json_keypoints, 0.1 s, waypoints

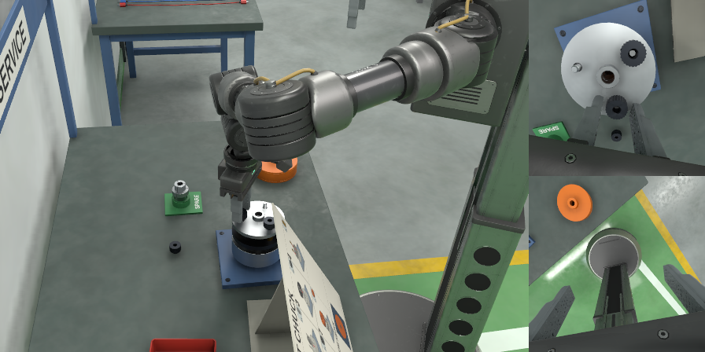R 300 -101 410, 0 0 -100, 0 -100 0, 110. L 425 365 143, 0 0 -100, 5 100 0, 33. Base. Camera 130 1256 957, 21 -76 -61, -96 -29 3
{"right": {"points": [299.8, -100.8, 530.3, 299.8, -35.8, 410.3, 299.8, -165.8, 410.3]}, "left": {"points": [424.8, 365.6, 263.3, 426.2, 392.0, 143.3, 423.3, 338.8, 143.3]}, "base": [0.0, 0.0, 0.000]}

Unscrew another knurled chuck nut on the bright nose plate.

{"right": {"points": [299.9, -100.8, 530.2, 299.8, -35.8, 410.3, 299.8, -165.8, 410.2]}, "left": {"points": [425.2, 365.7, 263.2, 447.3, 380.0, 143.2, 402.5, 351.1, 143.3]}}
